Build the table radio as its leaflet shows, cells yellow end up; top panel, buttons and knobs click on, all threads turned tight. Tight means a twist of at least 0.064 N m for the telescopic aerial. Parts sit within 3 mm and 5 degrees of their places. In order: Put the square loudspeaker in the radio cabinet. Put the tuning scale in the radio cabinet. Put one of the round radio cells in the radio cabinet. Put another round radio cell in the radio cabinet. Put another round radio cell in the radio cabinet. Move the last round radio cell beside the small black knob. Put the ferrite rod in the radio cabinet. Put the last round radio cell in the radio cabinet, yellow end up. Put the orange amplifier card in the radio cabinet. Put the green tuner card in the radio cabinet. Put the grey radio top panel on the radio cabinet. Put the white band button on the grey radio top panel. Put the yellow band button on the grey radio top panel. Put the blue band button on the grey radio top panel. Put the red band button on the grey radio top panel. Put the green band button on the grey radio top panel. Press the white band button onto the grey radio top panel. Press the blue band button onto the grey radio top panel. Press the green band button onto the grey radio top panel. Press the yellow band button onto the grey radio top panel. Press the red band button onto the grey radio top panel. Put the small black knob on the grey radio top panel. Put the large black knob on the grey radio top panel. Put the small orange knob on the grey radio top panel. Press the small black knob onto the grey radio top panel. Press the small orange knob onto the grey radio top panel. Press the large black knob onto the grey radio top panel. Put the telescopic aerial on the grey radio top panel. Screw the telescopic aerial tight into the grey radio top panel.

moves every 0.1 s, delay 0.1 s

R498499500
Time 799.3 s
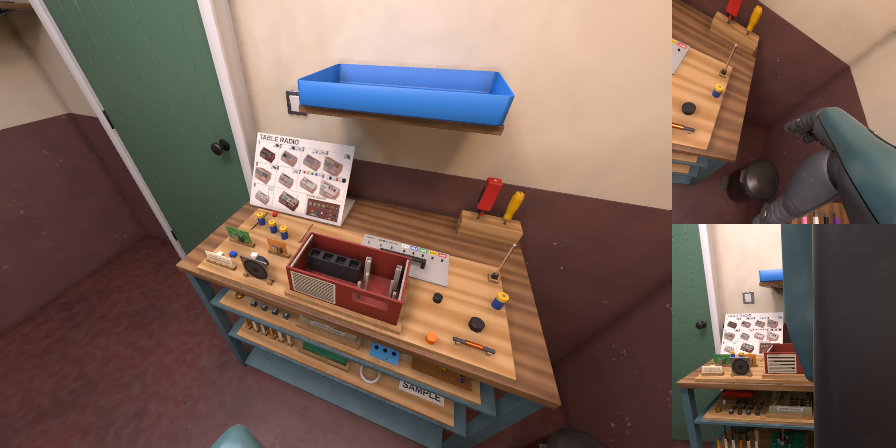C539 R602575274500600499564501577096t515488623i521606624m504606625r487607622l472604602e616555183 E540540

Rm500498500
Ri498500500m500481499r500489501l500498501
Ri496500500m500456485r500458494l502476507
Ri495500500m502445462r502437467l506446496
Rm502458456r503449447l507439468
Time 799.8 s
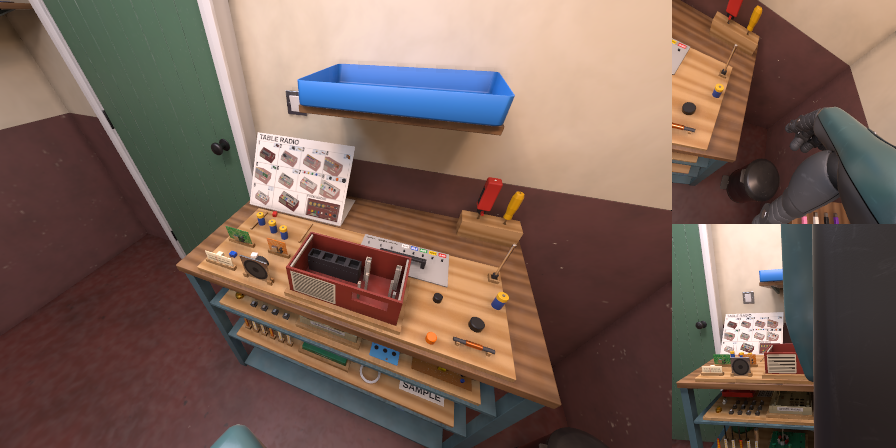C539 R602574274500600499564501577081t515488623i517606624m504562610r488563614l474577609e616555183 E540540

Ri498500500m502482469r502476456l505461455
Rr501496479l501489465
Rm500499494l500501483
Rm500500495r500500498
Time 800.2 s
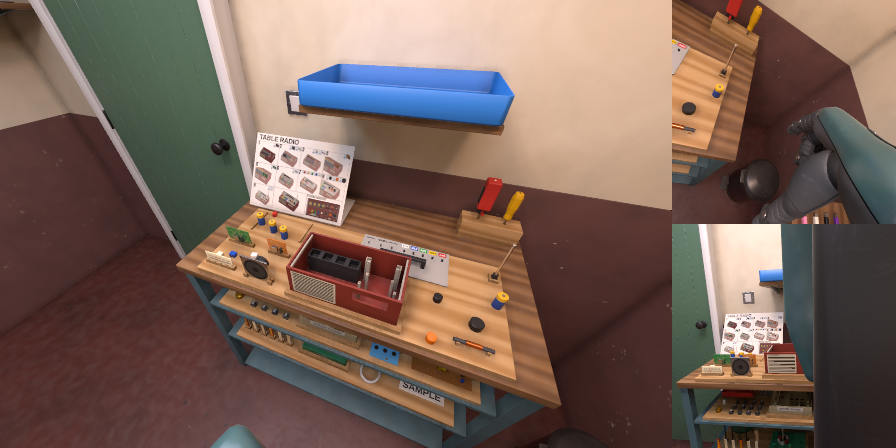C539 R602574274500600499564501577072t515488623i516605624m506544578r490539570l478539563e616555183 E540540

Rr500501496l501500497 B500503503
B501509512
Rr500500498 B501519526
Rr500500499 B501529540
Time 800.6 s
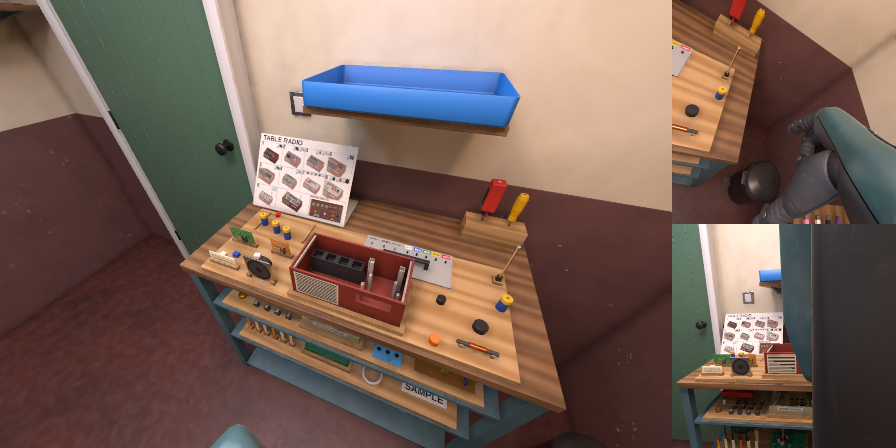C539 R601575275500600500564500577072t515488623i516605624m506544574r490540567l479539560e615555185 E540540

B501538551
B501545560
B501551568
B500555574
